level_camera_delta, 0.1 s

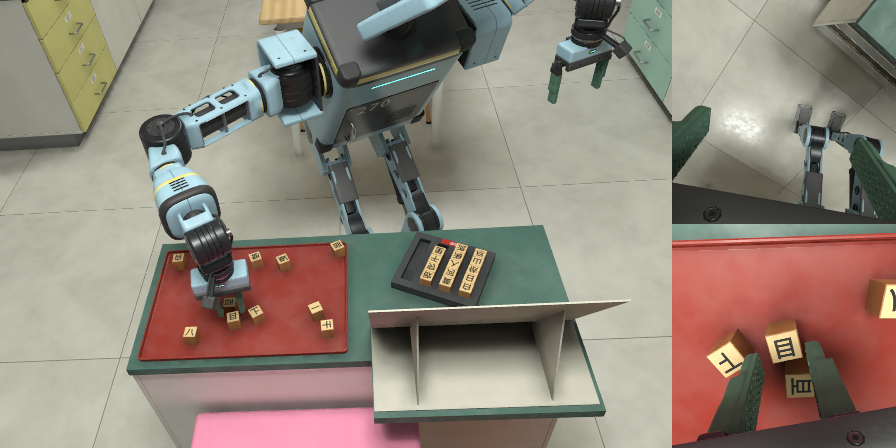R -302 994 759, 0 100 1, -98 0 -19, 34. L 481 774 1161, 0 100 0, -92 0 -40, 110. Base. Camera 1056, -6 71 71, 100 8 0

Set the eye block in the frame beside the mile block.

R500515497500500500500 L500500500 B500500500
